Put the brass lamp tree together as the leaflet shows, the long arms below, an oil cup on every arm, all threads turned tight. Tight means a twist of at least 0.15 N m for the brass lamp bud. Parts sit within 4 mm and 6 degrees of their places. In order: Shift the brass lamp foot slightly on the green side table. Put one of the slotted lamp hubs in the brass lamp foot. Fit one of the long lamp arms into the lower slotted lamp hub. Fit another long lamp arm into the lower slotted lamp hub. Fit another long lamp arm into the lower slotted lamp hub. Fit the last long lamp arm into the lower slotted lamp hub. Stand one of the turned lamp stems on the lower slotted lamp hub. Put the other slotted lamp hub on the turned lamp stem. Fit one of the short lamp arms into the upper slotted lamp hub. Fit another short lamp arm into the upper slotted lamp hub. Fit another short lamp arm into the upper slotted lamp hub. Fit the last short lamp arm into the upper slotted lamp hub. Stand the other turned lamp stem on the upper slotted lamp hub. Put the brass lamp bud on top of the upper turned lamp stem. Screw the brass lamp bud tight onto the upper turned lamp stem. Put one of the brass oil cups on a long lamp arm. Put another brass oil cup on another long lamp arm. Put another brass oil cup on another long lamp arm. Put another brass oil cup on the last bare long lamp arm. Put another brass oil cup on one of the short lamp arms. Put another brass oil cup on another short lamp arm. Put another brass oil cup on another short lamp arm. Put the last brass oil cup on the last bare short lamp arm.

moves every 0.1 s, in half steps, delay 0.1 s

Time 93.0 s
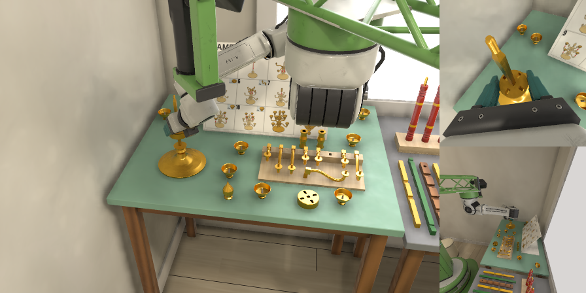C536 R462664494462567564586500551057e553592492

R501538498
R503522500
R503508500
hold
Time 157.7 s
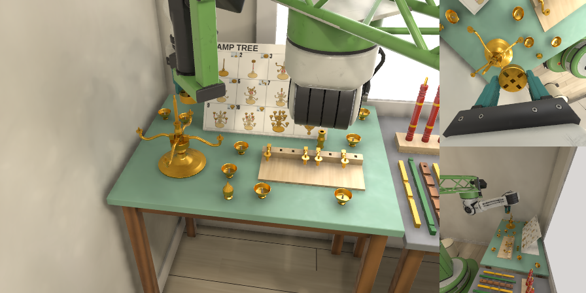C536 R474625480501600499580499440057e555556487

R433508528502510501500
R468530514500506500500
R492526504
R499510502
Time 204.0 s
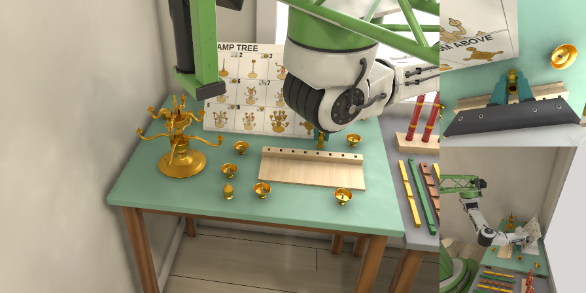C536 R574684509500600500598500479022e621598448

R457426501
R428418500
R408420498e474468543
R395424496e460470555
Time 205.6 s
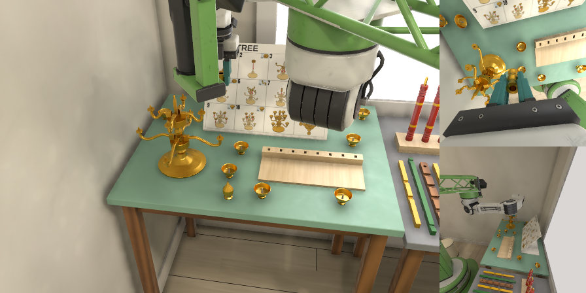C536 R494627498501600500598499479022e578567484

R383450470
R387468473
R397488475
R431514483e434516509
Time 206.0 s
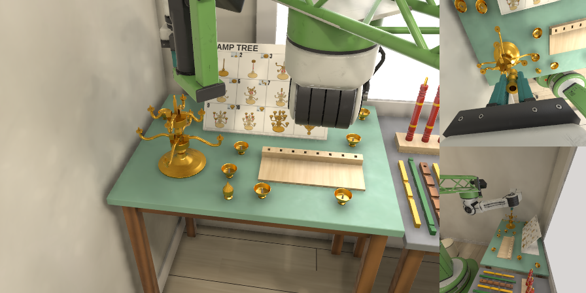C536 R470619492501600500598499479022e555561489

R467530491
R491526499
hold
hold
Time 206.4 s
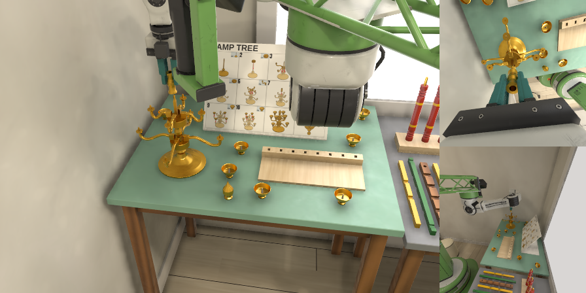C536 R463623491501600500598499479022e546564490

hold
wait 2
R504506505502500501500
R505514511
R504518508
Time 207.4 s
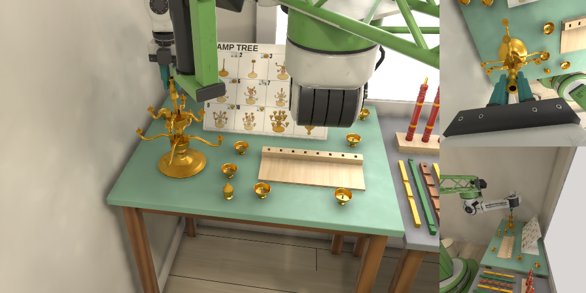C536 R464628492500600500598500479022e546567491

R501524498
R500538500
R500552500
R500554500
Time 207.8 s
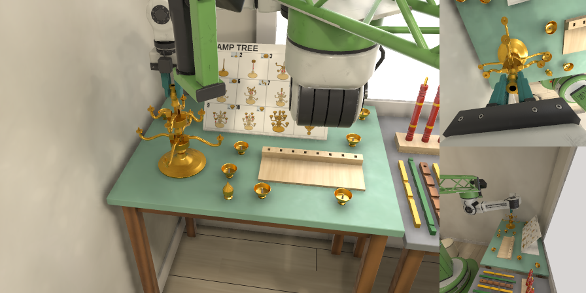C536 R464635492500600500598500479022e546570491

R500544500
R501530498
R500520500
R500510500
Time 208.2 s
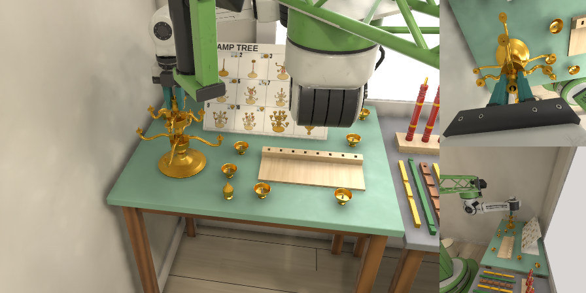C536 R464644492500600500598500479022e546575492

hold
hold
R500502500
R500500500500500500513
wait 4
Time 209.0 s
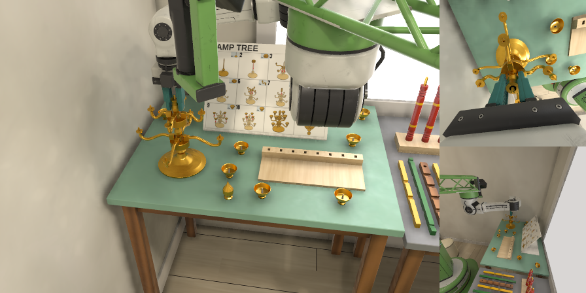C536 R464644492500600500598500479029e546576492

hold
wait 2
R501482498
R501464498
R501442498
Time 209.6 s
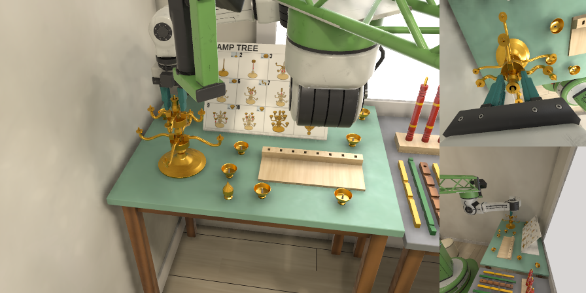C536 R464643492500600500598500479035e546575492

R507434490500498500508
R528448461500492500500
R552480431500482500500
R566532422500466500500
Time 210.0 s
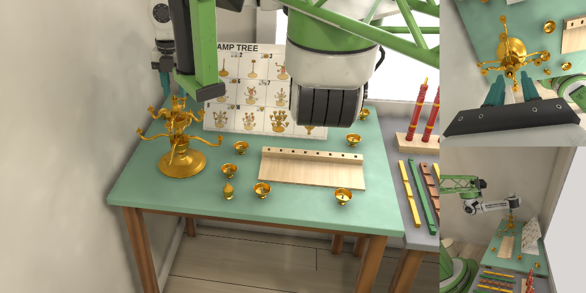C536 R466632489500600500598500481035e549568491

R568576423500454500500
R567602427498448499500
R566606429498450499500e544564500
R570602427498460499500e542564496
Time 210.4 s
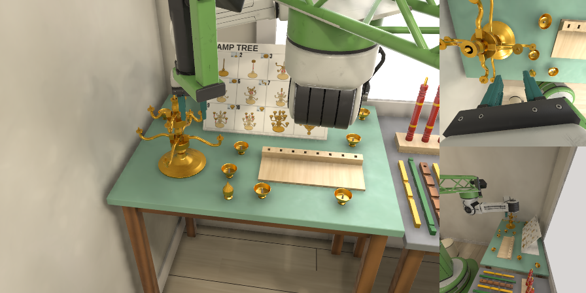C536 R480644473500600501599500510043e560574490

R572596424498474499500
R567592430498488499500
R558588440500496500500
R538576461
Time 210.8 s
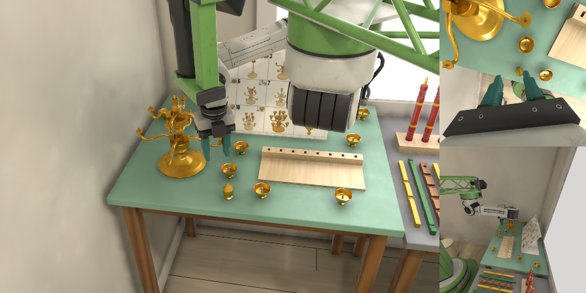C536 R494665458500600500595500531043e568586489

R518558481
R506532495
hold
hold
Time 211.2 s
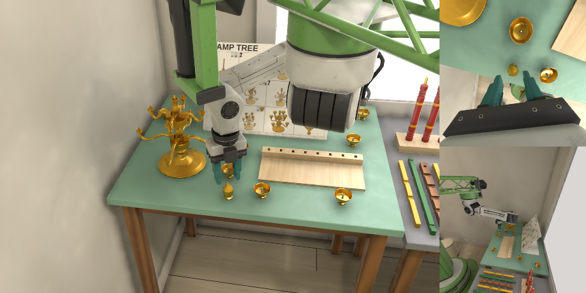C536 R499677452500600500595500531043e569594488

hold
hold
R500516500
R502534501
R500544500
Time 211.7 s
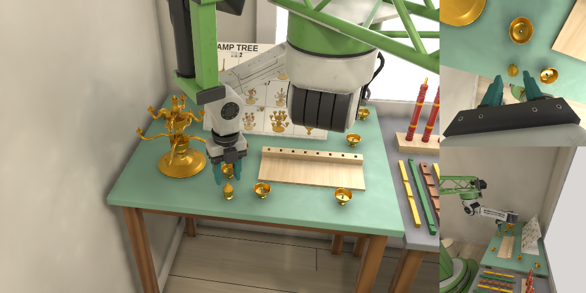C536 R499678452500600500595500531043e569595488

R500544500
R500540500
R500532500
R500518500
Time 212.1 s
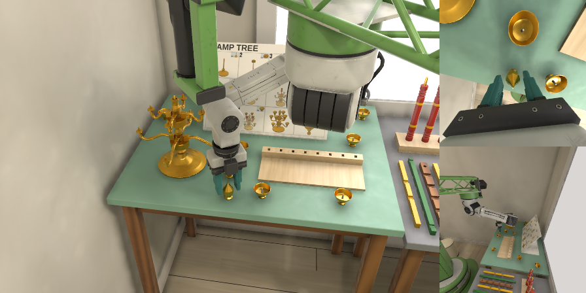C536 R499688453500600500595500531043e569601488

hold
hold
R500498500500500500460
R500498500500500500460
R500500500500500500460
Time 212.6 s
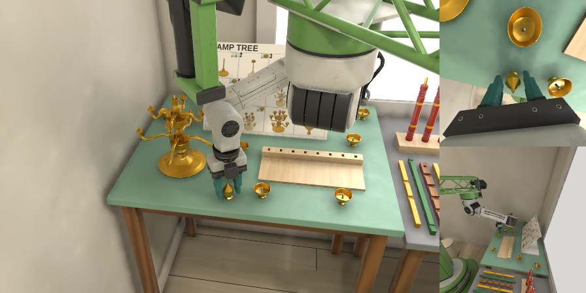C536 R499690453500600500595500531043e568602487

R500500500500500500461
hold
hold
hold
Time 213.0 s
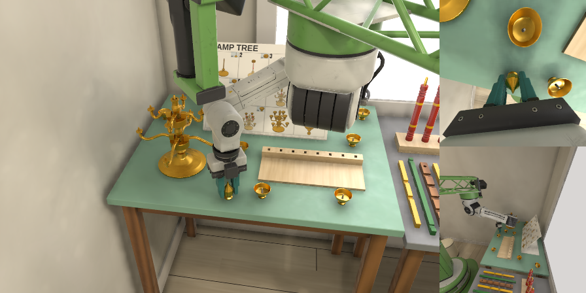C536 R499690453500600500595500531029e568602487

hold
R500484500500498500500
R500464500500494500500
R495442504500480500500
R489426509500464500500
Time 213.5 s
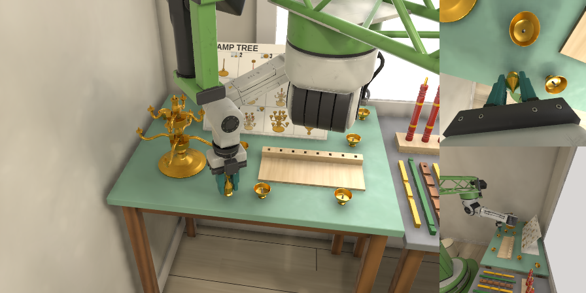C536 R499685453500600500594500534029e569600488

R480412518500446500500
R474404526498430499500
R470408528498420499500
R470418528500414500500
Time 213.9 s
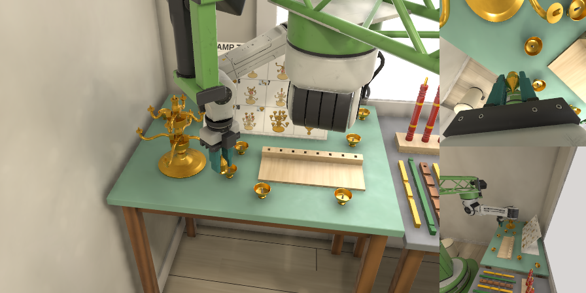C536 R495667457500600500572500570029e566584490

R473430527499412502500
R474436526499412502500
R477442525500412500500
R478446524500410500500
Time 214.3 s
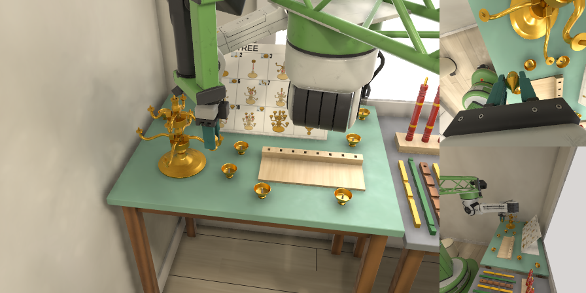C536 R489653462500600500517500599029e564572489

R479450522500410500500
R479452522500412500500
R479452522500412500500
R478452524500410500500
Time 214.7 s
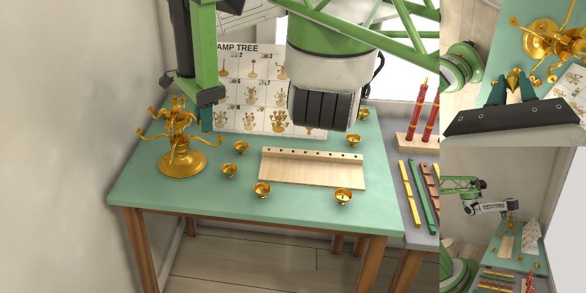C536 R485642467500600500455500589029e563567488

R478454524500410500500
R480454525500412500500
R480454525500412500500
R477454525500412500500
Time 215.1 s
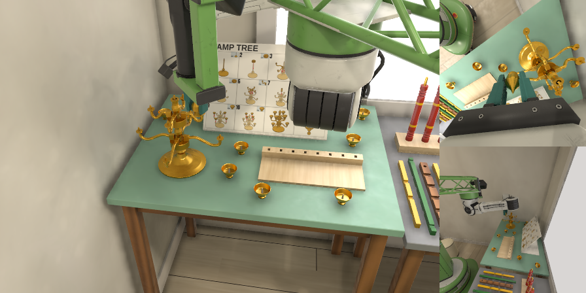C536 R480633473500600500411500545029e561566489

R475454529500410500500
R472454532500410500500
R470452535500412500500
R466454537502412501500
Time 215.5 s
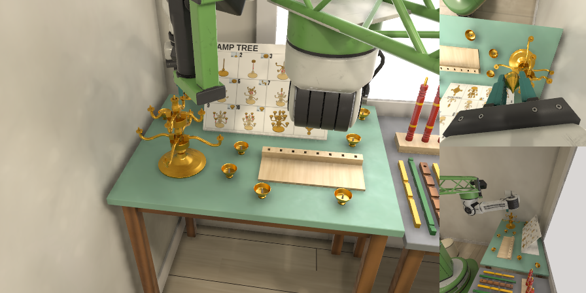C536 R475623479500600499402500482029e558565489

R459458547502412501500
R453468552500414500500
R456498547501426498500
R464528536502440501500
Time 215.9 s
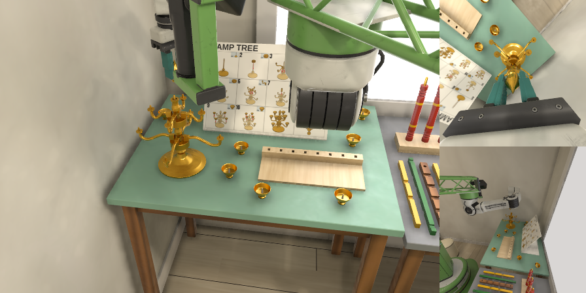C536 R466616489500600499430499429029e550566490

R479542522502460501500
R491540509500478500500
R499522502
hold
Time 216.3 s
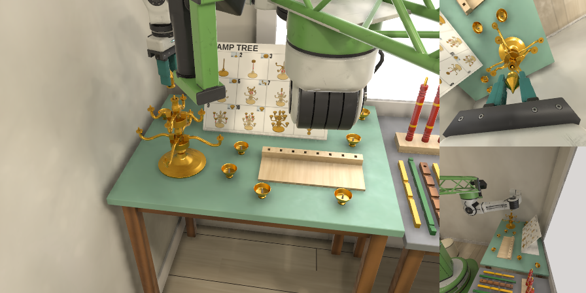C536 R462624493500600499450500414029e545571491

hold
R508510496
R512522494502500501500
R511526495
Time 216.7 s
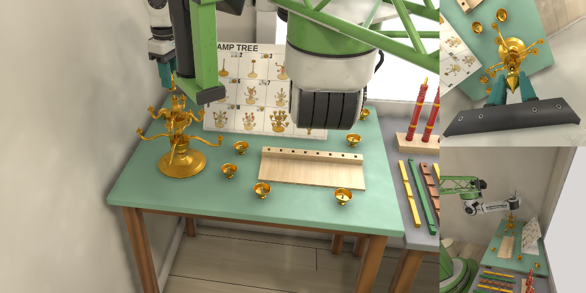C536 R463626492500600500450500414029e545572492

R502522497
R498520499
R500520500
hold
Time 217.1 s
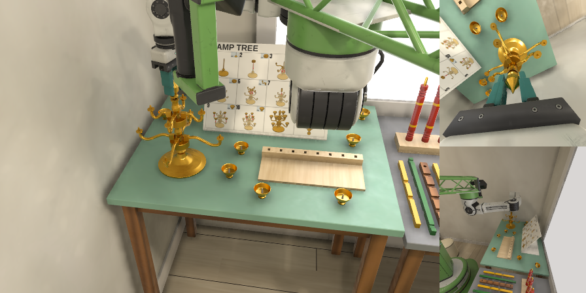C536 R464631492500600500450500414029e547575492

hold
R501502498501546498500
R501504498501594498500
R501502498500618500500
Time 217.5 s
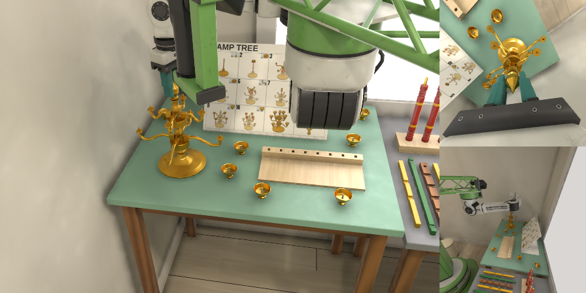C536 R464632492500600500433500426029e547575492

R503502500500620500500
R503502500500620500500
R503502500498620499500
R503502500498620499500
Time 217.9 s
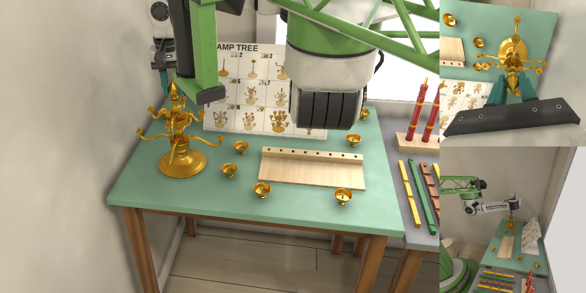C536 R464632492500600500400500501029e547573492

R503502500500620500500
R504502501500620500500
R504502501500620500500
R506502499500620500500
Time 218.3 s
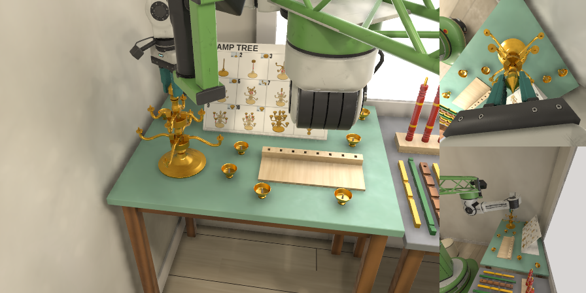C536 R463632492499600500435500576029e546570491

R506502499500620497500
R506502499500620497500
R506502499498620499500
R507502497498620499500
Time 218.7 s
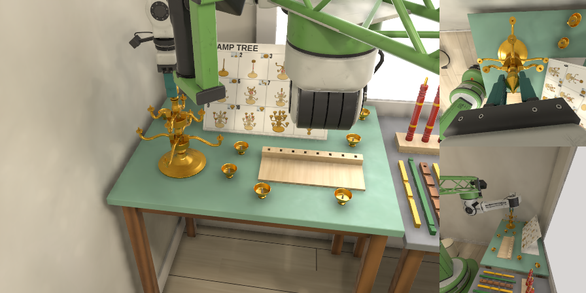C536 R463632492499600500514500599029e546567491

R507502497498620499500e500488497
R505502496498620499500
R505502496498620499500
R505502496498620499500
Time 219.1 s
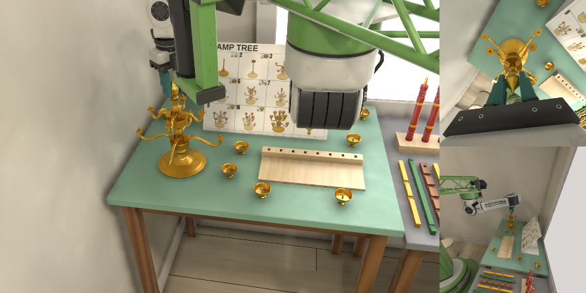C536 R464632492499600501584501555029e546564490

R505502496498620499500
R505502496498620499500
R503502495497620500500
R503502495497620500500
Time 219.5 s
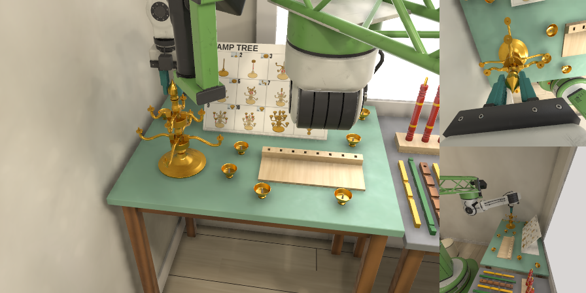C536 R464632492499600501596501473029e546559489

R502502497497620500500
R502502497498620499500
R502502497498612499500
R502502497500572500500
